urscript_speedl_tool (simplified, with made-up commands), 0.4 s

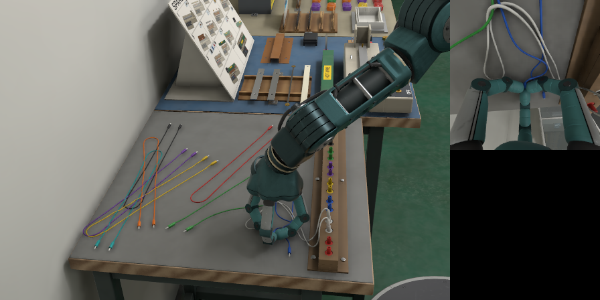R 47 676 746, -7 97 -22, 66 -12 -74, 3, tips 0 -11 137, 10 6 137, -6 3 137. Base. Camera 677, -3 54 84, 100 6 0

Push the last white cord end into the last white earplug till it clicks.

speedl(in_tool([0.000, 0.000, 0.000, 0.00, 0.00, 0.00]), a=5)
rq_move(255)
set_thumb([0.000, 0.011, -0.007])
set_index([-0.012, -0.006, -0.010])
set_middle([0.002, -0.002, -0.009])
set_base([0.000, 0.000, 0.000])
